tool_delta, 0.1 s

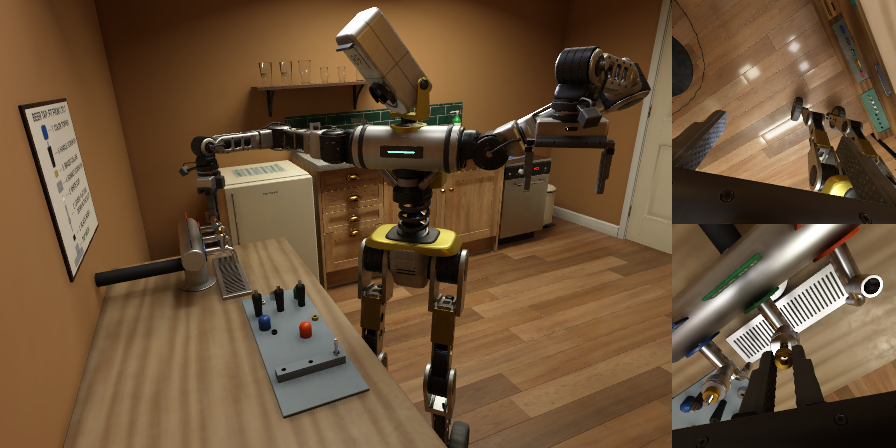R -414 400 1285, 0 100 0, 2 0 100, 17. L 416 218 765, 0 100 0, -91 0 41, 110. Base. Camera 641, -2 34 94, 100 5 0

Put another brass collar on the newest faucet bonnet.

R500500504500500500483 L500500500 B500500500
